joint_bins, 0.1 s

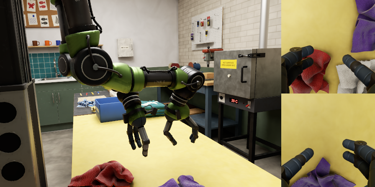R joints -5 1 85 17 -109 28, 451 -163 916, 22 0 -98, 90 -38 21, 50, tips 0 -34 145, 12 33 146, -12 33 146. L joints -63 -2 88 13 -47 150, 276 -176 921, 11 1 -99, 9 -100 0, 50, tips 0 34 146, 12 -33 147, -12 -33 147. Torso joints 840. Base. Camera 59 -816 1227, 33 93 -17, 94 -34 -4

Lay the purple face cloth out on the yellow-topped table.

128 128 128 128 128 128 100 128 128 128 128 128 128 128 128 128 128 128 128 128 128 128 101 128 128 128 128 128 128 128 128 128 128 128 113 126
